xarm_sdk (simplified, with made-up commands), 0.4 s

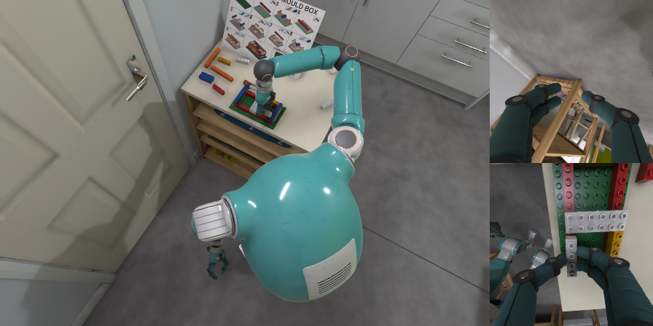R 439 -151 835, -4 -7 -100, 54 -84 4, 10, tips 0 -13 145, 12 14 146, -12 13 147. L 7 320 234, -68 31 -66, 1 -90 -43, 30, tips 0 24 146, 12 -23 147, -12 -23 147. Base. Camera -109 263 1828, 35 -21 -91, -48 -88 2
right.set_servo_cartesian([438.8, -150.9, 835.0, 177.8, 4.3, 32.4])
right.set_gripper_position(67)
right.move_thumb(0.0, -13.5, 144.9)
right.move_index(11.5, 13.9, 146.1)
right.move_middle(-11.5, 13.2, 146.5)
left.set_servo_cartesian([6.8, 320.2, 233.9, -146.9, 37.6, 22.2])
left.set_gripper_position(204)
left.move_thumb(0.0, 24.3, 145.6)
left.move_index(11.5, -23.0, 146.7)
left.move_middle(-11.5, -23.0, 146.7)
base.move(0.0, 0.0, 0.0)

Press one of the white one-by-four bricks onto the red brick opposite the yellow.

right.set_servo_cartesian([440.9, -150.1, 826.2, 178.2, 3.9, 33.1])
right.set_gripper_position(0)
right.move_thumb(0.0, 2.5, 137.9)
right.move_index(11.5, 0.9, 141.1)
right.move_middle(-11.5, -0.3, 140.5)
left.set_gripper_position(202)
left.move_thumb(0.0, 24.3, 144.9)
left.move_index(11.5, -23.0, 146.2)
left.move_middle(-11.5, -23.0, 146.2)
base.move(-0.1, 0.0, 0.0)
